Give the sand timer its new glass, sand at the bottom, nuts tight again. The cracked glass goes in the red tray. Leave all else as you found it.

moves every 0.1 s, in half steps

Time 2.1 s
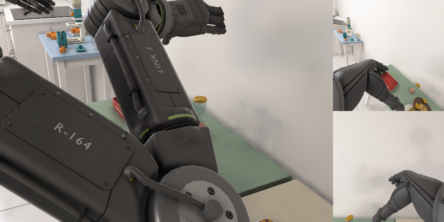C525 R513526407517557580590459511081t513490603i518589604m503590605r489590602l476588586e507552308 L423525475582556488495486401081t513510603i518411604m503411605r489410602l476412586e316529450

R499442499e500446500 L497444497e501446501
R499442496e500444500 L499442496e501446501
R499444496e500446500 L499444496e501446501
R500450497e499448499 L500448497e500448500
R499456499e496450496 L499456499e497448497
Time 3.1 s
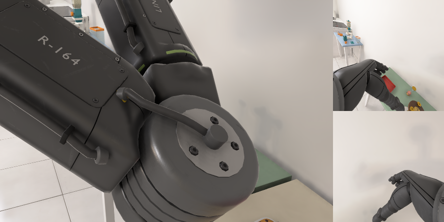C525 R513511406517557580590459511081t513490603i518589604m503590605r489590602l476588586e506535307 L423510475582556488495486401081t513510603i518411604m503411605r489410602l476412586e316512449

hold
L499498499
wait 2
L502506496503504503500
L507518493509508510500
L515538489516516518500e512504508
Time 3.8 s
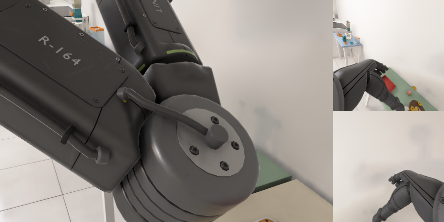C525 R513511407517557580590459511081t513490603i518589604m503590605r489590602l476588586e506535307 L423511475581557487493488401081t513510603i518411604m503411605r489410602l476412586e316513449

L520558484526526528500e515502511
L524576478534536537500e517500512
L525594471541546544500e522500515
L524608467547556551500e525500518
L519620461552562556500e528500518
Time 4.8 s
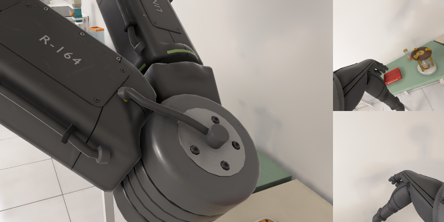C525 R513511407517557580590459511081t513490603i518589604m503590605r489590602l476588586e506535307 L427555464517598504422516440081t513510603i518411604m503411605r489410602l476412586e325512455

L470594470545566549500e518490513
L470578476538556541500e514490512
L472560482530546532500e512494508
L478540488522534524500e508494506
L485522492
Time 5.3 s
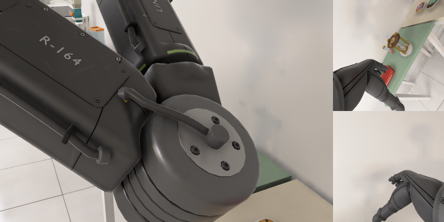C525 R513511407516557580590459511081t513490603i518589604m503590605r489590602l476588586e506535307 L421571460496596529402503478081t513510603i518411604m503411605r489410602l476412586e328510457

hold
L496502498501502501500
L499500499
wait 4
L497498497
L499496496
hold
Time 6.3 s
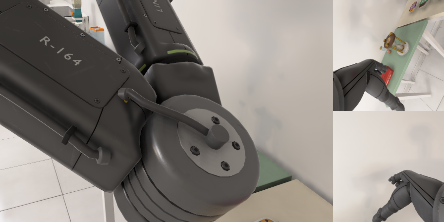C525 R513511407516557580590459511081t513490603i518589604m503590605r489590602l476588586e506535307 L420572460495595531402500482081t513510603i518411604m503411605r489410602l476412586e328510457

hold
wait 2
Lr500501500
Li501500500r500515501l500505502
Li502500500m501500500r500540492l502528506
Lm502500500r502552467l506550491
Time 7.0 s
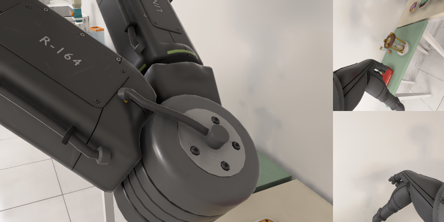C525 R513511407516557580590459511081t513490603i518589604m503590605r489590602l476588586e506535307 L420572460495595531402500482081t513510603i519411604m504411605r489430602l477423590e328510458

Lr502537454l506546466
Lr502514468l502524462
Ll501504477
Lr500500498l501499491
Lr500499496
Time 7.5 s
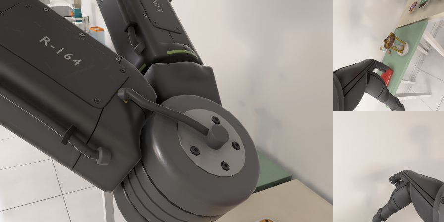C525 R513511407516557580590459511081t513490603i518589604m503590605r489590602l476588586e506535307 L420572460495595531402500482081t513511603i520411604m505411605r492467559l482468552e328510458

R494502503499498499500
R483512511493492495500e503498506 Lr500500498
R464530525486482491500e505494512
R442552540475472485500e509492519
R419574551467460479500e512490525
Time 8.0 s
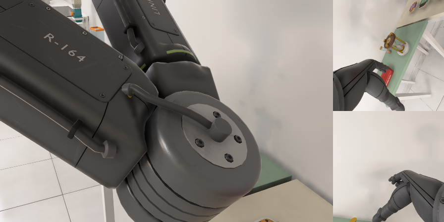C525 R509515410513562577587456521081t513490603i518589604m503590605r489590602l476588586e507535309 L420572460495595531402500482081t513511603i520411604m505411605r492466556l482468550e328510458

R400594554460452472500e514488530
R383614548455442466500e514484530
R374630535452438463500e516480532
R373640516451434461500e517478530
R380644497451434461500e517476530 L497500497
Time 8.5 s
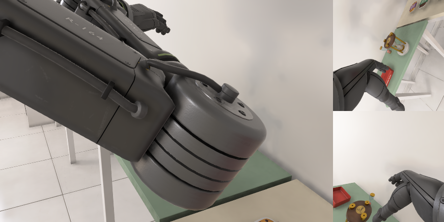C525 R486539419504582558560452564081t513490603i518589604m503590605r489590602l476588586e509532315 L420572460495595531402500482081t513511603i520411604m505411605r492466556l482468550e328510458

R393640479452436463500e517474528
R409628464457440466500e515474522
R428612457464448470500e512476516
R448588458471458478500e511480512
R466560466479470484500e508484509
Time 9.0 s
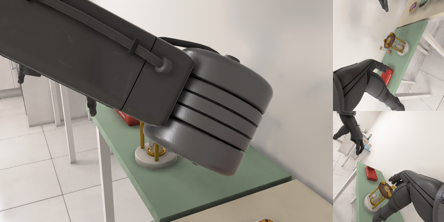C525 R468565413507594535517465592081t513490603i518589604m503590605r489590602l476588586e512528320 L420572460495595531402500482081t513511603i520411604m505411605r492466556l482468550e328510457

R481534477
hold
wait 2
R499500499
hold
hold
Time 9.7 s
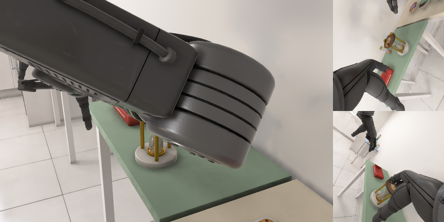C525 R465570410508595530509469595081t513490603i518589604m503590605r489590602l476588586e512527320 L420572460495595531402500482081t513511603i520411604m505411605r492466556l482468550e328510457

Rr500498500
Ri501500500m501500500r500479500l501492504
Ri502500500r501454487l503466504
Rm502500500r502451465l506448486
Rr502469455l505458463
Rr501491471l502481464
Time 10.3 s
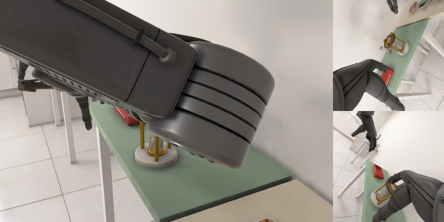C525 R465570410508595530509469595081t513490603i520589604m505590605r491534569l482534572e512527320 L420572460495595531402500482081t513511603i520411604m505411605r492466556l482468550e328510457

Rr500499488l500498479
Rr500500496
Rr500500498l500501497 B501502500
Rr500500499l501500499 B504510497
B510524492
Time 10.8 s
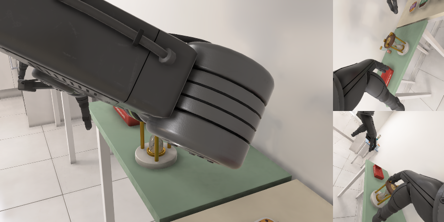C525 R465570411508595530510469595081t513489603i520589604m506590605r491534556l482533551e512527321 L420572460495595531402500482081t513511603i520411604m505411605r492466556l482468550e327510459

B516537488
B518541488
B515535490
B509520494
B507507497
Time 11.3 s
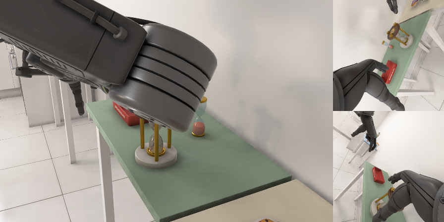C525 R458570428510595529513470595081t513489603i520589604m506590605r491534556l482532551e502527333 L414573479496595530401501486081t513511603i520411604m505411605r492466556l482468550e323510478

B513501498
B524503496
B536506494
B546509493
B551511493
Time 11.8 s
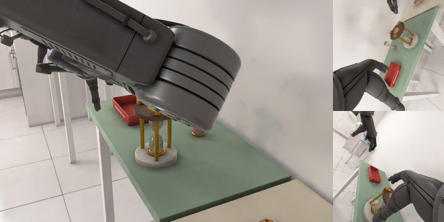C525 R468569434510595530515469594081t513489603i520589604m506590605r491534556l482532551e510527344 L425571486496595532401500487081t513511603i520411604m505411605r492466556l482468550e333510491

B551511492
B547509492
L498492484 B539507493
B528505495
B515503497
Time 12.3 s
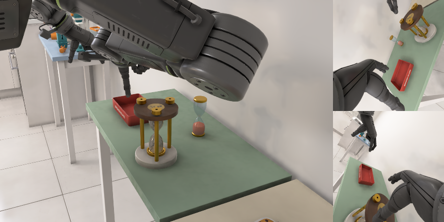C525 R482570453510595529517469594081t513489603i520589604m506590605r491534556l482532551e521527360 L440572507497595531401500490081t513511603i520411604m505411605r492466556l482468550e348510511

L493498496500500500500
hold
hold
hold
hold
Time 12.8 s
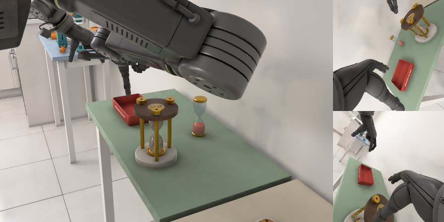C525 R481569453510595530517469594081t513489603i520589604m506590605r491534556l482532551e521527361 L440572507497595531401500490081t513511603i520411604m505411605r492466556l482468550e349510512

hold
hold
hold
hold
E502508
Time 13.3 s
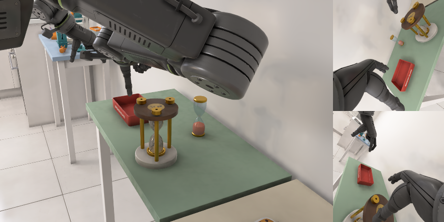C525 R482570454510595529517469594081t513489603i520589604m506590605r491534556l482532551e522527361 L440572507497595531401500490081t513511603i520411604m505411605r492466556l482468550e349510513

E507530
E512555
E515568
E513559
hold
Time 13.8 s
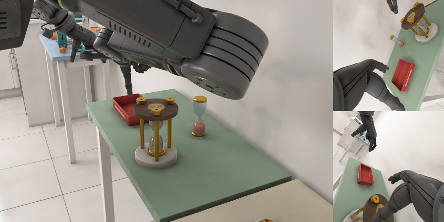C525 R482570454510595529517469594081t513489603i520589604m506590605r491534556l482532551e522527361 L440572507497595531401500490081t513511603i520411604m505411605r492466556l482468550e349510513

hold
hold
hold
hold
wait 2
R504512507489508505500t500505501i500492501m500494500
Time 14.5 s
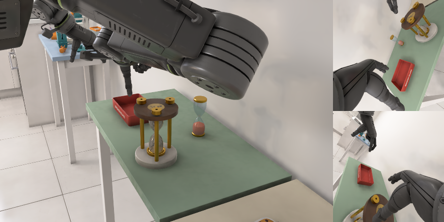C525 R482570454510595529517469594081t513489603i520589604m506590605r491534556l482532551e522527361 L440572507497595531401500490081t513511603i520411604m505411605r492466556l482468550e349510513

R509524519477516511500t500511501i500486501m500489500
R516538529467522515500t500511501i500487500m500488500
R519546534466524516500t500512500i500489500m500488500
R518546533467524515500t500511500i500495500m500489500
R513544526471522513500t500505500i500496500m500495500
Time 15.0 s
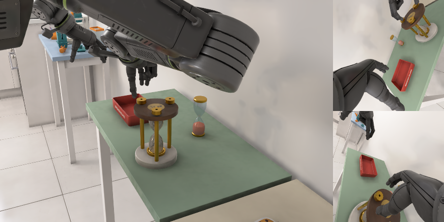C525 R485577459504600509532490594053t513506605i520571605m505572605r491534556l482532551e521529372 L440572508497595531401500490081t513511603i520411604m505411605r492466556l482468550e349510513

R508528514480514508500i500499500m500499500
R503514506490508504500t500512499i500493500m500495499r500500499l500500499
Rt500501500i500499500m500498500
Rt500509499i500495499m500494499
Rt500496500i500502500m500501500
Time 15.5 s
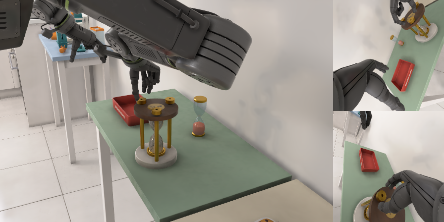C525 R486581461500600500539500592038t513515604i520565605m505566605r491534555l482532550e520530377 L440572507497595531401500490081t513511603i520411604m505411605r492466556l482468550e349510513

Rt500497500
Rr500500501
hold
R500498497
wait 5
R499500496
hold
hold
R500498497
hold
hold
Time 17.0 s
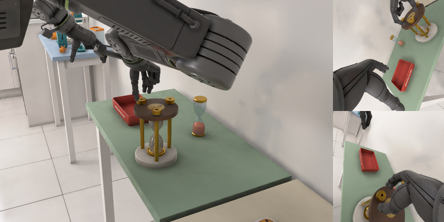C525 R486581461500600500538500592045t513510604i520568605m505568605r492533556l482532550e520530376 L440572507497595531401500490081t513511603i520411604m505411605r492466556l482468550e349510513

R497506497t500506500i500495500m500495500
R497514497t500512500i500489500m500489500
R497522497t500512500i500488500m500488500
R497522497t500510500i500489500m500489500
R497520497t500504499i500497499m500498499r500500499
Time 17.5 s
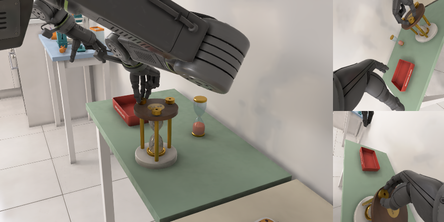C525 R486584461500600500538500592020t513523605i520556606m505555605r492533556l482532550e519532376 L440572507497595531401500490081t513511603i520411604m505411605r492466556l482468550e349510513

R499516496t500506498i500497499m500499499r500500498l500501499e500500503
Rl500501498
Rt501507499i499495499m500497500r500500498
Rt502507498i499494498m500496499r500500498l500500498
Rt502509498i499493498m500495499r500500498l500500498
Rt502510497i499493498m499494498r500500498
R500502497499498501500t502512497i499492498r500501498l500501498
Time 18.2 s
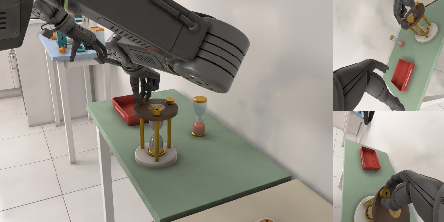C525 R486586461500600500538500592020t512523604i520557605m505556605r492533552l482533546e520532377 L440572507497595531401500490081t513511603i520411604m505411605r492466556l482468550e349510513

hold
R500502497500496500500t503514496i499491498m500494498r500501498
hold
R499502496500490500500t503516496i498490498m500493498r500501498l501500499
R500500497500462500500t503518495
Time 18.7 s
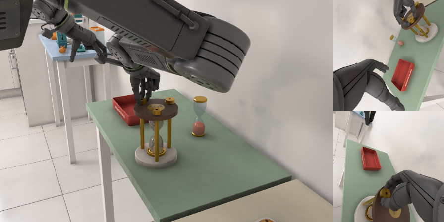C525 R486586461500600500536500593020t513524604i520556605m505555604r492535549l482534545e520531376 L440572507497595531401500490081t513511603i520411604m505411605r492466556l482468550e349510513

R500500497500430500500t503518494i498489497m500492497l500501499
R501500499499404501500
R501500499499392501500t501518494i499488496r500501499l500500499e532418508
R500500497500394500500
R499500496501398501500
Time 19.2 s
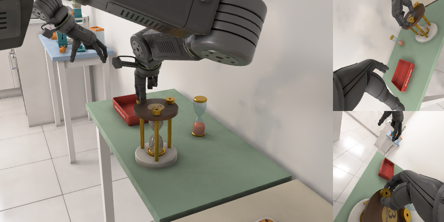C525 R486586461500600499476501597019t513524604i520557605m505555604r492536548l482535543e525519376 L440572507497595531401500490081t513511603i520411604m505411605r492466556l482468550e349510513

R499502496501402501500
R499500496501402501500
R499500496501396501500
R497500494501386501500
R497500494500376503500
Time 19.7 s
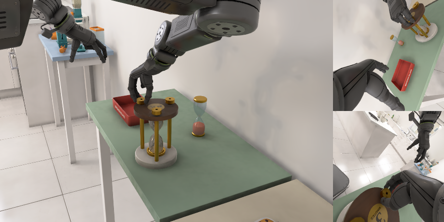C525 R486586461502600499418502557019t513525604i520557605m505556604r492536548l482535543e526512385 L440572508497595531401500490081t513511603i520411604m505411605r492466556l482468550e349510513

R497500494500368503500
R497500494500372503500e464514595
R499502493500384503500e464492598
R500502494499418501500
hold
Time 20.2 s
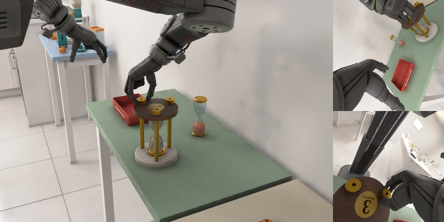C525 R486586461500600500403500478019t512524604i520556605m505555604r492536548l482535543e519514402 L440572508497595531401500490081t513511603i520411604m505411605r492466556l482468550e349510513

hold
hold
hold
hold
R502502496t502510498i499495499m500496499e498494507
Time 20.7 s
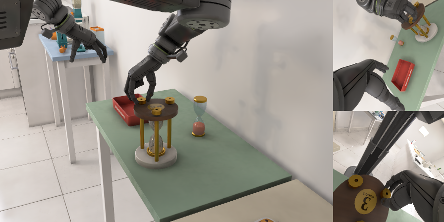C525 R486586461500600500405500470019t512524604i520556605m505555604r492536548l482535543e519514404 L440572508497595531401500490081t513511603i520411604m505411605r492466556l482468550e349510513

R503500497500506500500t501500500i500499500m500499500e501490501
R503500497500538500500t500499500i500501500m500501500e513490479
R503500497500574500500t500499500i500501500m500502500
R501500499500606500500t500498500i500502500m500502500e534488426
R500498497501626501500t500497500i500502500m500502500
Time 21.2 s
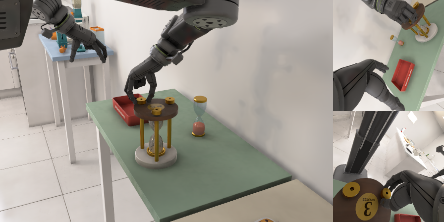C525 R486586461501600499400501502024t512522604i520559605m505558605r492536548l482535543e522512398 L440572508497595531401500490081t513511603i520411604m505411605r492466556l482468550e349510513

R500498497503634500500t500494500i500505500m500505500r500500501l500500501e533464424
R500498497503634500500t501495500i499505500r500498505l500498505
R500496497504618502500i499503500m501503500r500499504
R496494498504602504500i499500500r500500502l500500502e510468476
R493494498503592506500i500499500r500499503l500500501
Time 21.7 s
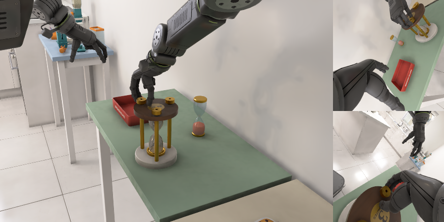C525 R487586461502600499438502578035t513516604i520564605m505563605r492535552l482533547e527502388 L440572507497595531401500490081t513511603i520411604m505411605r492466556l482468550e349510513

R496496498501596504500l501500501
R501496499503610500500r500499503l500500501
R506496500504624499500l500500501
R504496502506628497500l500500501
R501498501506622497500e468576522
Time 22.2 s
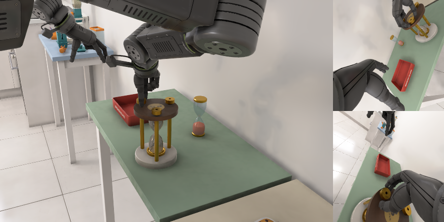C525 R486586461499600498509502600035t513516604i520563605m505563605r492534555l482533549e525520378 L440572507497595531401500490081t513511603i520411604m505411605r492466556l482468550e349510513

R500498500503588497500l501500501
hold
hold
hold
hold
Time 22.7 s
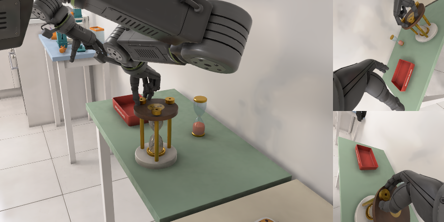C525 R486586461500600500546500589035t513516604i520563605m505563605r492534555l482533550e522526382 L440572508497595531401500490081t513511603i520411604m505411605r492466556l482468550e349510513

hold
R497500497t500504500i500495500m500496500
R494500497500498500500t500510500i500490500m500490500
Rt500502500i500499500m500499500
Rt501507499i500498499m500499499r500500499l500500499
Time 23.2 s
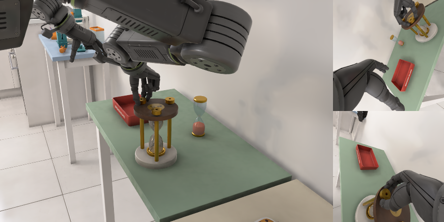C525 R486586461500600500546500589024t512520604i520557605m506557605r492534555l482533550e522526382 L440572507497595531401500490081t513511603i520411604m505411605r492466556l482468550e349510513

R499498499500498500500t501512497i499497499m500498499r500500497l500500498
R499498499500496500500t502515496i499494498m499495498
Rt501515496i499493499m499494499l500500498
R500498500500490500500r500500498l500500498
R501498499500462500500m500495499r500500498
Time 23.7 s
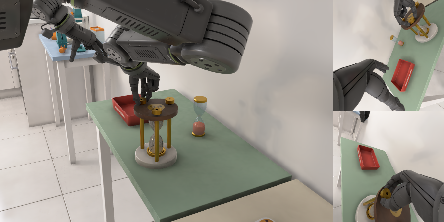C525 R485586461500600499543500590021t513523604i519556605m505556604r492534552l482533547e522526382 L440572507497595531401500490081t513511603i520411604m505411605r492466556l482468550e349510513

R501498499500428500500t501515496i500493498r500500498l501501498
R504498499500402500500r500500498e529430481
R504498499501390501500r500500498l500500498
R504498499501398501500
R501498499501410501500
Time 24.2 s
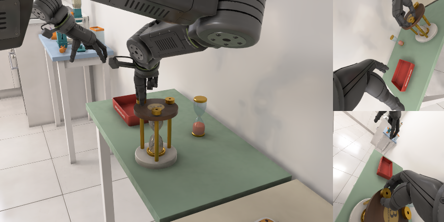C525 R486586461500600499483501598020t513524604i520556605m505556604r492533549l482534544e526513380 L440572507497595531401500490081t513511603i520411604m505411605r492466556l482468550e349510513

R500498500501422501500r500501499l500501499
R500498497501430501500e500420555
R501498499500434500500e496466537
R500498497501430499500
R497498497500414500500t501513496i498492498m500495498r499501499
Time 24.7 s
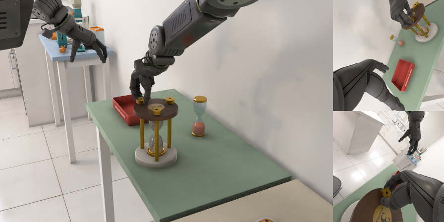C525 R486586461501600499436501577020t513524604i521557605m505556604r492534548l482535543e527501388 L440572508497595531401500490081t513511603i520411604m505411605r492466556l482468550e349510513

R496496496500396503500
R497496497500378503500
R497498497501368504500e467540573
R497498497500370503500e461516592
R499498496500384503500
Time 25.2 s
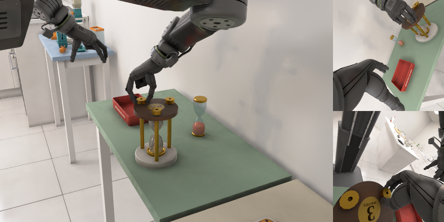C525 R486586461500600500400500505020t512524604i520557605m504556604r491535547l482535543e522511397 L440572508497595531401500490081t513511603i520411604m505411605r492466556l482468550e349510513

R499498496500420500500
R499498496500456500500
hold
Rt501512497i499493498r500501499l500501500
Rt501513496i499492498
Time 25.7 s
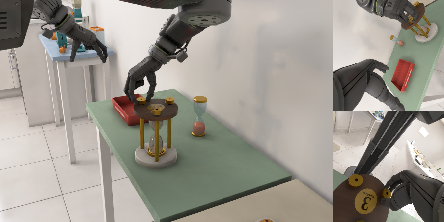C525 R486586461500600500405499470020t512524604i520556605m504556604r491535547l482535543e518512405 L440572508497595531401500490081t513511603i520411604m505411605r492466556l482468550e349510513

hold
Rt501507498i500496499m500497499
R500498497501502499500t501500500i500501500m500501500r500499500l500499500
R500498497501522499500t500499500e507494490
R500498497501558499500t500499500i500502500m500502500
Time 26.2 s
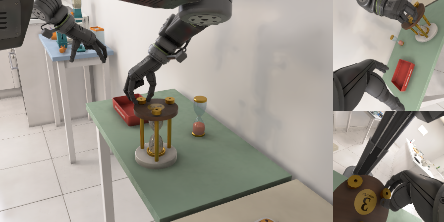C525 R486586461500600500403500476023t512522604i520558605m504557604r492535547l481535543e519512405 L440572508497595531401500490081t513511603i520411604m505411605r492466556l482468550e349510513

R499498496500596500500t500498500i500502500m500502500
R499496496501624501500t500498500i500503500m500503500e539482416
R499496496501634501500t501495500i500504500m500504500r500500503l500500502
R499498496503632500500r500499503l501499503e528444443
R500500497503620500500m501502501r500499506l501499505
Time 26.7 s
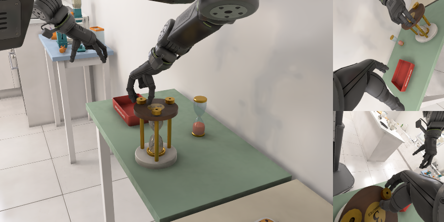C525 R486586461502600499418502557033t512517604i520562605m504562604r492534550l482534545e526506390 L440572507497595531401500490081t513511603i520411604m505411605r492466556l482468550e349510512

R499498499503602503500i500501500m501501501e510442488
R496496498503588506500r500500502e508500468
R494496497501586504500m500501500r500500502l500500501
R499496499501594501500l500500501
R504496499503612497500r500500502l500500501
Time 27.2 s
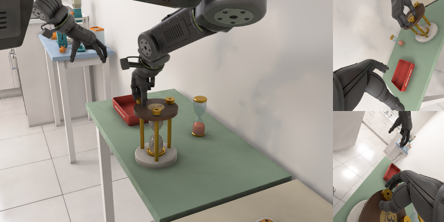C525 R485586461500600498470502595034t513516604i520563605m505563605r492534554l482533549e527507383 L440572507497595531401500490081t513511603i520411604m505411605r492466556l482468550e349510513

R506496500506626497500e475610468
R503496500506630497500e469594502
R500496503504614499500e471568528
R499498501504576499500
hold
